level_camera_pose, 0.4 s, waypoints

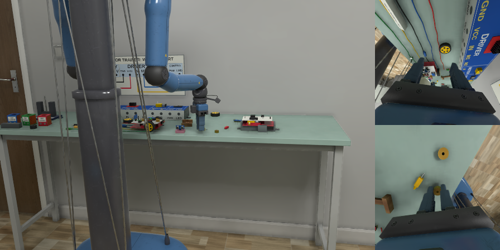R 50 442 1691, 0 100 0, 30 1 -95, 19. L -436 316 1961, 42 89 -18, 55 -9 83, 65. Base. Camera 1270, -1 24 97, 100 3 0
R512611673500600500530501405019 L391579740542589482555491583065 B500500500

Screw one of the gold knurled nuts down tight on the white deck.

R545596681500600500534500406013
